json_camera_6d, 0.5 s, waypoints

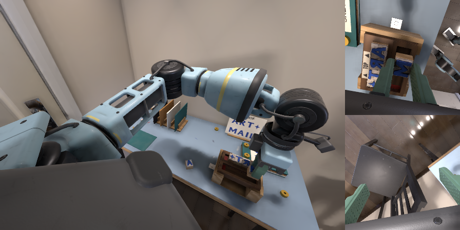R 323 167 -14, 0 82 57, -54 -48 69, 110. L 248 160 362, 0 82 57, -49 50 -71, 26. Base. Head 57 35. Camera 453, 0 -82 -57
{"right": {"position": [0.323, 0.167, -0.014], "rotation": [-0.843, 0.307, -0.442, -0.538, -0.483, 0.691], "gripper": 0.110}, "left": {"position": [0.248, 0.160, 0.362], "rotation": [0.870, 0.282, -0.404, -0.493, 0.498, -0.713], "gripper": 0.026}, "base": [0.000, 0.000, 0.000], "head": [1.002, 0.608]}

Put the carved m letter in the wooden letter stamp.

{"right": {"position": [0.323, 0.167, -0.015], "rotation": [-0.843, 0.307, -0.442, -0.538, -0.483, 0.691], "gripper": 0.110}, "left": {"position": [0.247, 0.170, 0.369], "rotation": [0.870, 0.285, -0.402, -0.493, 0.504, -0.709], "gripper": 0.022}, "base": [0.000, 0.000, 0.000], "head": [1.000, 0.608]}
